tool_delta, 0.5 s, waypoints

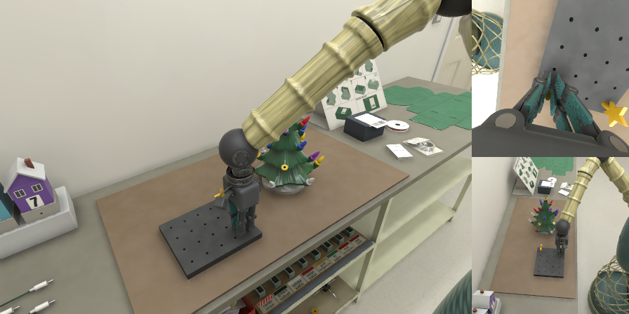R -10 544 518, 0 100 0, -56 0 83, 12. Base. Camera 1466, -3 54 84, 100 5 0

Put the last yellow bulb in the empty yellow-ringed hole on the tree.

R419516411476477500488 B500500500
